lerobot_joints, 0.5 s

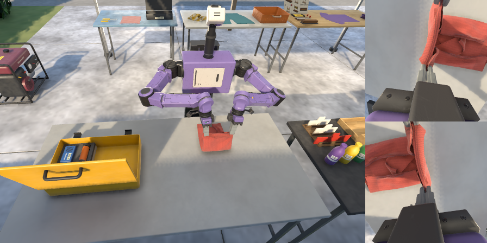R joints 82 34 105 107 -66 -111 15, 503 -61 149, 20 11 -97, 98 2 21, 4. L joints 71 37 117 111 -67 -123 20, 501 90 150, 22 -10 -97, -98 -2 -22, 4. Torso joints 701. Base. Camera 1263 -283 999, -71 8 -70, 8 100 3
{"right_j1.pos": 82.1, "right_j2.pos": 34.5, "right_j3.pos": 104.6, "right_j4.pos": 107.2, "right_j5.pos": -66.5, "right_j6.pos": -111.3, "right_j7.pos": 15.0, "right_grip.pos": 5, "left_j1.pos": 70.8, "left_j2.pos": 36.6, "left_j3.pos": 117.0, "left_j4.pos": 110.9, "left_j5.pos": -67.0, "left_j6.pos": -122.7, "left_j7.pos": 19.8, "left_grip.pos": 5, "t1.pos": 701.2, "forward.pos": 0.0, "left.pos": 0.0, "turn_left.pos": 0.0}

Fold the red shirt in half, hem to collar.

{"right_j1.pos": 81.9, "right_j2.pos": 34.3, "right_j3.pos": 104.6, "right_j4.pos": 106.6, "right_j5.pos": -66.8, "right_j6.pos": -111.2, "right_j7.pos": 14.5, "right_grip.pos": 0, "left_j1.pos": 70.6, "left_j2.pos": 36.3, "left_j3.pos": 117.1, "left_j4.pos": 110.3, "left_j5.pos": -67.5, "left_j6.pos": -122.6, "left_j7.pos": 19.3, "left_grip.pos": 0, "t1.pos": 701.2, "forward.pos": -93.2, "left.pos": 0.0, "turn_left.pos": 0.0}
